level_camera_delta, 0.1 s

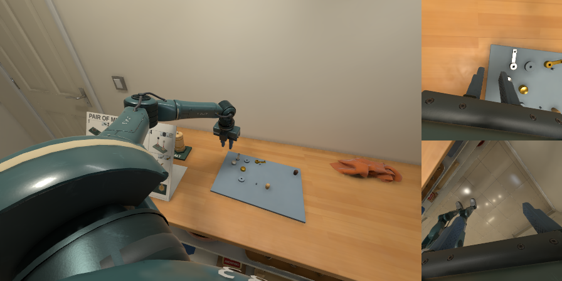R 636 186 -239, 0 100 0, 68 0 -73, 110. L 79 467 582, 10 98 19, 89 0 -46, 28. Base. Head 47 37. Camera 1440, 0 60 80, 100 0 0

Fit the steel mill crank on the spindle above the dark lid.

R500500500 L542519490497483501500 B500500500 E500500
